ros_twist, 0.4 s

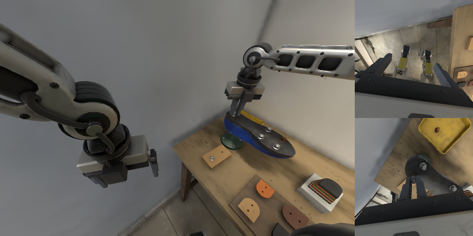R 448 -324 178, 0 0 -100, -23 -97 0, 13. L 271 68 182, 0 0 -100, 0 -100 0, 110. Base. Camera 122 -18 492, 72 -15 -67, -21 -98 0

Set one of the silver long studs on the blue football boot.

right_twist: {linear: {x: 0.001, y: 0.000, z: -0.030}, angular: {x: 0.00, y: 0.00, z: 0.00}}
right_gripper: {position: 0.000}
left_twist: {linear: {x: 0.000, y: 0.000, z: 0.000}, angular: {x: 0.00, y: 0.00, z: 0.00}}
left_gripper: {position: 0.110}
cmd_vel: {linear: {x: 0.000, y: 0.000}, angular: {z: 0.000}}
